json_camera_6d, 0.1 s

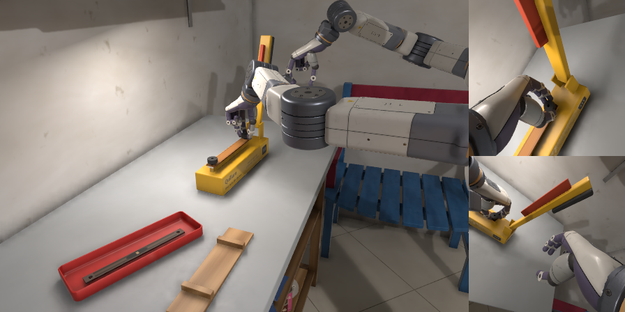R 220 -243 1124, 3 91 41, -88 -17 44, 44, tips 15 17 125, 24 76 125, 6 76 125, -10 40 66, -22 39 60. L 33 -70 1069, 3 91 41, 54 33 -78, 19, tips 17 -26 124, 24 -60 125, 6 -61 125, -10 -40 64, -21 -39 58. Base. Camera 475, -3 -91 -41
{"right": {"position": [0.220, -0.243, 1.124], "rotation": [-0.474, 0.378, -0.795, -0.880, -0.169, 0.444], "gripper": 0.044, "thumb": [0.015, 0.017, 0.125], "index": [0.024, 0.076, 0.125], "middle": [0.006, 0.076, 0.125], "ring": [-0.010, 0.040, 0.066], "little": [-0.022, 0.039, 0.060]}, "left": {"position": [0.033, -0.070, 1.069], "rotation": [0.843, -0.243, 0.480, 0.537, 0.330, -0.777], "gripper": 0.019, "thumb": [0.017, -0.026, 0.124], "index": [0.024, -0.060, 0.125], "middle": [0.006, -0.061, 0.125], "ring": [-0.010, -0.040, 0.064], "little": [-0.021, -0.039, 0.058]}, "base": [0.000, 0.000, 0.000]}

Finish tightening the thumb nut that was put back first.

{"right": {"position": [0.220, -0.243, 1.124], "rotation": [-0.474, 0.378, -0.795, -0.880, -0.170, 0.444], "gripper": 0.044, "thumb": [0.015, 0.017, 0.125], "index": [0.024, 0.076, 0.125], "middle": [0.006, 0.077, 0.125], "ring": [-0.010, 0.041, 0.066], "little": [-0.021, 0.039, 0.060]}, "left": {"position": [0.034, -0.070, 1.069], "rotation": [0.956, -0.151, 0.253, 0.292, 0.390, -0.873], "gripper": 0.003, "thumb": [0.016, -0.039, 0.121], "index": [0.023, -0.054, 0.124], "middle": [0.006, -0.052, 0.122], "ring": [-0.010, -0.040, 0.061], "little": [-0.020, -0.039, 0.055]}, "base": [0.000, 0.000, 0.000]}
